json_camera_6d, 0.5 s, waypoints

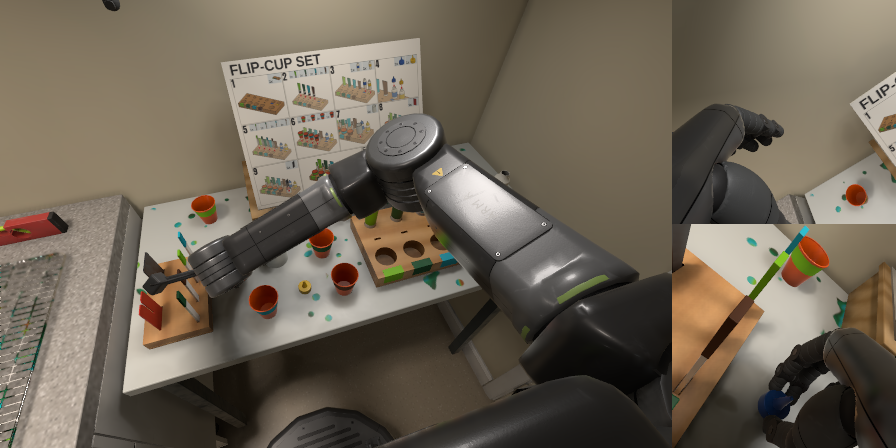R -217 112 662, 0 64 77, -33 -73 60, 17, tips 15 31 124, 24 65 125, 5 62 125, -10 40 60, -21 39 54. L -261 -286 368, 0 64 77, 29 74 -61, 96, tips 15 12 123, 21 -106 124, 4 -106 125, -13 -107 122, -28 -104 102. Base. Head -17 50. Camera 616, 0 -64 -77
{"right": {"position": [-0.217, 0.112, 0.662], "rotation": [-0.944, 0.253, -0.212, -0.330, -0.730, 0.599], "gripper": 0.017, "thumb": [0.015, 0.031, 0.124], "index": [0.024, 0.065, 0.125], "middle": [0.005, 0.062, 0.125], "ring": [-0.010, 0.040, 0.060], "little": [-0.021, 0.039, 0.054]}, "left": {"position": [-0.261, -0.286, 0.368], "rotation": [0.956, -0.225, 0.189, 0.294, 0.738, -0.607], "gripper": 0.096, "thumb": [0.015, 0.012, 0.123], "index": [0.021, -0.106, 0.124], "middle": [0.004, -0.106, 0.125], "ring": [-0.013, -0.107, 0.122], "little": [-0.028, -0.104, 0.102]}, "base": [0.000, 0.000, 0.000], "head": [-0.298, 0.872]}

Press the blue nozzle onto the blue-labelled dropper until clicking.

{"right": {"position": [-0.213, 0.033, 0.568], "rotation": [-0.944, 0.253, -0.211, -0.330, -0.729, 0.599], "gripper": 0.003, "thumb": [0.018, 0.057, 0.114], "index": [0.022, 0.050, 0.120], "middle": [0.005, 0.049, 0.119], "ring": [-0.011, 0.042, 0.057], "little": [-0.021, 0.040, 0.052]}, "left": {"position": [-0.261, -0.286, 0.368], "rotation": [0.956, -0.226, 0.189, 0.294, 0.738, -0.607], "gripper": 0.096, "thumb": [0.015, 0.012, 0.123], "index": [0.021, -0.106, 0.124], "middle": [0.004, -0.106, 0.125], "ring": [-0.013, -0.107, 0.122], "little": [-0.028, -0.104, 0.102]}, "base": [0.000, 0.000, 0.000], "head": [-0.297, 0.870]}
